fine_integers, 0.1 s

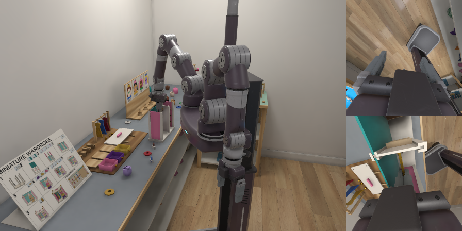R 211 -530 197, 1 -1 -100, -87 49 -1, 5. L 44 374 206, 0 0 -100, 33 -94 1, 94. Base. Camera 388 1180 867, -15 -91 -38, -99 16 -1
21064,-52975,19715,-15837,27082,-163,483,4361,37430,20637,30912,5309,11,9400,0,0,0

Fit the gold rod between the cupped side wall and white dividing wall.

21020,-52953,19243,-15832,27095,-180,0,4368,37443,20631,30901,5306,3,9400,-1,-7,-1
